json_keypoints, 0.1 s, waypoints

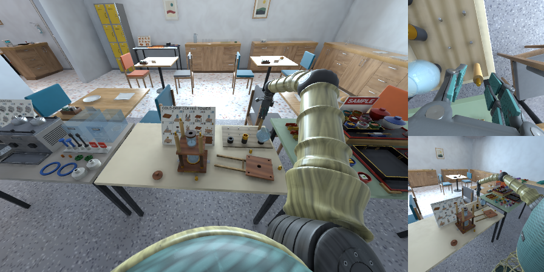R 751 -905 163, 0 -2 -100, 49 -87 2, 50. Base. Head -27 41. Camera 125 -71 772, 67 -33 -66, -45 -89 -2
{"arm": {"points": [750.1, -903.1, 283.2, 733.3, -874.8, 162.7, 767.7, -935.5, 163.8]}, "base": [0.0, 0.0, 0.000], "head": [-0.468, 0.714]}

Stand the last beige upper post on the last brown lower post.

{"arm": {"points": [749.6, -904.7, 244.1, 733.5, -874.0, 124.0, 767.3, -935.0, 124.1]}, "base": [0.1, 0.1, 0.001], "head": [-0.462, 0.715]}
